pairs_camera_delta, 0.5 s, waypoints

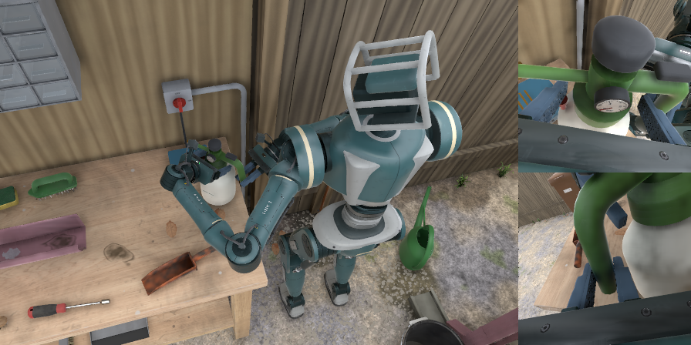R -57 24 1328, -76 65 -1, -53 -61 59, 24. L -141 -38 1312, 48 -26 84, 81 50 -31, 93. Camera 1260, 4 -57 -82

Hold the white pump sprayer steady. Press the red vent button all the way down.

R: position x=+0 y=+0 z=+0 grip=-22 | L: position x=-3 y=+9 z=+14 rotation rx=+0.1 ry=+0.3 rz=-0.1
